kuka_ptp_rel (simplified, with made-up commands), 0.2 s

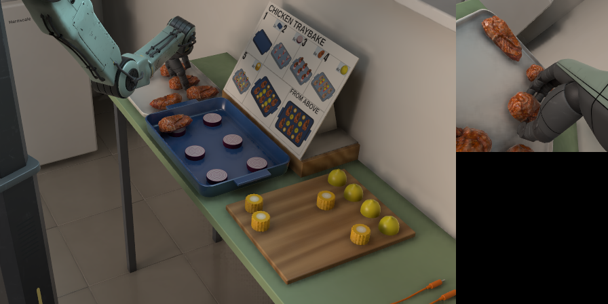R joints -15 28 65 20 -59 -57, 724 236 877, 23 -12 -97, 47 88 0, 52, tips 19 19 149, 31 91 150, 8 90 150, -13 48 79. Torso joints 745. Base. Camera -662 -1079 1900, 64 52 -56, 64 -77 2

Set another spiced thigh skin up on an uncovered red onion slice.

PTP_REL {A1 -0.02, A2 -0.02, A3 0.06, A4 -0.03, A5 -0.01, A6 0.03}
GRIP(35.3)
SET_thumb({thumb_x 0.0, thumb_y 8.0, thumb_z -1.2})
SET_index({index_x -0.3, index_y -3.8, index_z -0.2})
SET_middle({middle_x 0.2, middle_y -3.7, middle_z -1.3})
SET_ring({ring_x 0.0, ring_y 0.4, ring_z -3.4})
